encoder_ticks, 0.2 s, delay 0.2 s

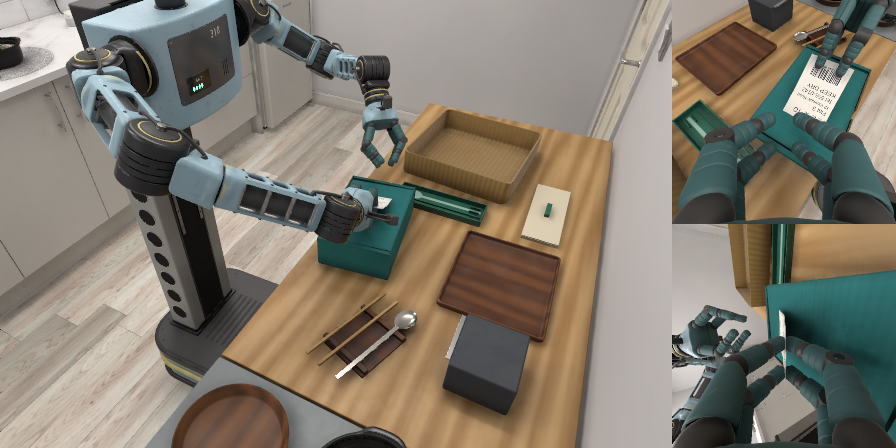R joints 88 35 -117 72 -10 53 -103, 529 -45 122, -9 86 -50, 5 -49 -87, 0, tips 18 -4 131, 19 7 130, -19 7 130, -19 -5 130. L joints 31 45 -36 114 -116 63 -99, 518 104 147, 42 -57 -71, -80 -60 0, 17, tips 19 17 131, 19 -16 131, -19 -16 131, -19 17 131. Torso joints 750. Base. Camera 810 -779 730, -33 69 -65, 90 43 0
3051,2444,717,2866,1930,2647,877,0,18,-4,131,19,7,130,-19,7,130,-19,-5,130,2405,2564,1638,3349,725,2767,918,17,19,17,131,19,-16,131,-19,-16,131,-19,17,131,750,0,0,2048

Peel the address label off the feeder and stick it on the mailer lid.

3109,2426,653,2891,1896,2610,923,0,18,6,126,19,-6,124,-19,-6,124,-19,9,123,2406,2561,1636,3350,722,2768,920,17,19,17,131,19,-16,131,-19,-16,131,-19,17,131,749,0,0,2048
